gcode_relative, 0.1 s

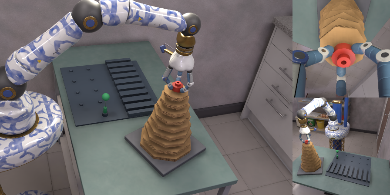R 630 -91 324, 1 0 -100, 99 -11 1, 36, tips 0 -23 146, 26 14 146, -23 13 147. Base. Camera 43 -947 1091, 37 68 -63, 91 -39 11

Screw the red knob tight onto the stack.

G91 G1 X0.1 Y0.6 Z0.0 A0.2 B0.0 C-11.8 S21.1
